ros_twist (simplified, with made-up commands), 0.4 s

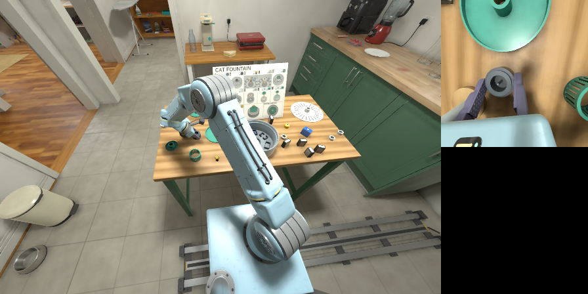R 554 237 888, 14 -49 -86, -96 -27 -1, 47. Base. Camera 14 175 1491, 60 -7 -80, -12 -99 0

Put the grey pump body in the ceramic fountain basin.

twist: {linear: {x: -0.024, y: -0.082, z: 0.116}, angular: {x: -0.02, y: 0.00, z: -0.07}}
gripper: {position: 0.038}
cmd_vel: {linear: {x: 0.000, y: 0.000}, angular: {z: 0.000}}
